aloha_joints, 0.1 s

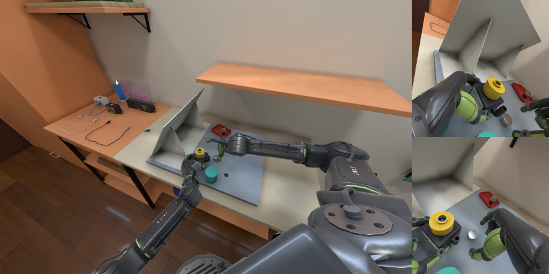R joints 46 64 -64 119 27 -72 97, 485 -285 83, 17 20 -96, 84 -54 4, 43, tips 15 7 124, 15 86 125, 6 43 74, -10 40 66, -22 40 59. L joints 27 -4 -65 81 -36 -52 140, 507 -187 56, 46 -78 -42, -86 -51 1, 60, tips 16 -10 124, 23 -86 125, 6 -85 125, -10 -43 56, -22 -42 51. Torso joints 433. Base. Head -25 42. Camera 98 -38 609, 67 -31 -67, -42 -91 0
[0.477, -0.061, -1.133, 1.413, -0.623, -0.900, 2.439, 0.63, 0.016, -0.010, 0.124, 0.023, -0.086, 0.125, 0.006, -0.085, 0.125, -0.010, -0.043, 0.056, -0.022, -0.042, 0.051, 0.808, 1.110, -1.115, 2.082, 0.478, -1.258, 1.699, 0.44, 0.015, 0.007, 0.124, 0.015, 0.086, 0.125, 0.006, 0.043, 0.074, -0.010, 0.040, 0.066, -0.022, 0.040, 0.059, 0.433, 0.000, 0.000, 0.000, -0.432, 0.736]

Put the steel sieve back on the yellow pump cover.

[0.478, -0.062, -1.131, 1.411, -0.620, -0.900, 2.440, 0.48, 0.020, -0.057, 0.110, 0.021, -0.061, 0.121, 0.006, -0.061, 0.119, -0.011, -0.043, 0.056, -0.022, -0.042, 0.051, 0.627, 1.200, -1.053, 2.121, 0.297, -1.086, 2.066, 0.44, 0.015, 0.007, 0.124, 0.015, 0.086, 0.125, 0.006, 0.043, 0.074, -0.010, 0.040, 0.066, -0.021, 0.039, 0.060, 0.433, 0.000, 0.000, 0.000, -0.431, 0.736]
